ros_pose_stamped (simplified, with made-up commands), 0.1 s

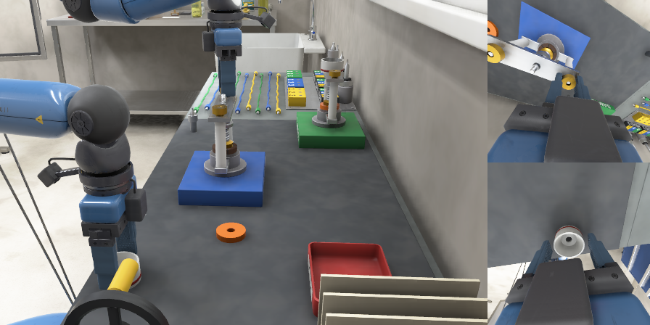R 487 -326 888, 0 0 -100, -1 -100 0, 72. L 610 67 1047, 0 0 -100, -22 97 0, 27. Base. Camera 705 -886 1288, -6 92 -39, 100 6 -1
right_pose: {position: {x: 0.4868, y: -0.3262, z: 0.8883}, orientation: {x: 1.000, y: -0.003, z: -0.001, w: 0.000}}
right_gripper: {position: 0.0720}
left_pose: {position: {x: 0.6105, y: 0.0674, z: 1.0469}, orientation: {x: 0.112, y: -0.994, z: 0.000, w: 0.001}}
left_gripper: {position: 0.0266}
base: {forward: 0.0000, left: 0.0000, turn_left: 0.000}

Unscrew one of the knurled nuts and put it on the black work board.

right_pose: {position: {x: 0.4868, y: -0.3263, z: 0.8883}, orientation: {x: 1.000, y: -0.003, z: 0.000, w: 0.000}}
left_pose: {position: {x: 0.6105, y: 0.0669, z: 1.0495}, orientation: {x: 0.354, y: -0.935, z: 0.000, w: 0.001}}
left_gripper: {position: 0.0190}
base: {forward: 0.0000, left: -0.0001, turn_left: 0.000}
